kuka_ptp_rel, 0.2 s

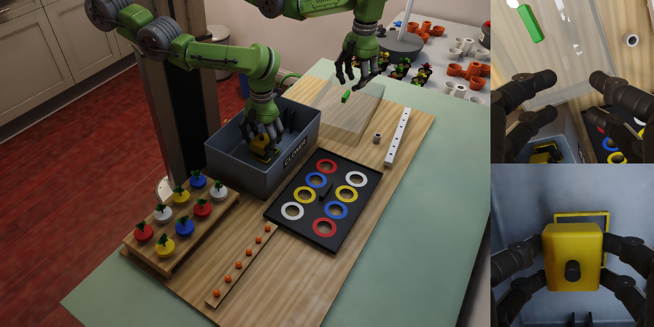R joints -31 -12 70 39 139 120 146, 458 25 66, 0 0 -100, 92 40 0, 44, tips 18 -29 146, 18 30 146, -18 30 146, -18 -30 146. L joints 15 -11 82 43 118 151 -72, 500 309 188, 0 0 -100, 100 9 0, 27, tips 18 22 146, 18 -21 146, -18 -21 146, -18 21 146. Torso joints 801. Base. Camera 1131 -403 774, -62 34 -71, 51 86 -3

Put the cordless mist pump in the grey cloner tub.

R: PTP_REL {A1 -0.26, A2 2.61, A3 -1.54, A4 -1.56, A5 -0.26, A6 -0.40, A7 -0.09}
R: GRIP(29.2)
L: PTP_REL {A1 0.02, A2 0.19, A3 -0.17, A4 -0.08, A5 0.05, A6 -0.06, A7 0.03}
L: GRIP(27.4)
